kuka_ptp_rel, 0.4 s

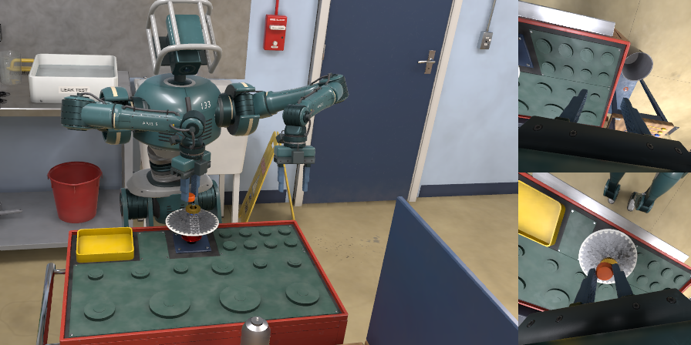R joints 114 26 -100 98 111 -89 38, 435 -74 1119, 0 -1 -100, -53 85 -1, 29. L joints 128 52 -116 110 102 -77 44, 468 227 1125, 26 -4 -97, 18 98 1, 61. Torso joints 438. Base. Camera 1816 -495 1898, -82 37 -43, 37 92 9

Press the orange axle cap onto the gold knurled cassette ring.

R: PTP_REL {A1 -0.69, A2 -1.66, A3 -0.52, A4 -1.25, A5 -0.44, A6 0.87, A7 0.19}
R: GRIP(19.9)
L: PTP_REL {A1 -0.03, A2 0.06, A3 -0.02, A4 0.00, A5 -0.03, A6 0.03, A7 -0.05}
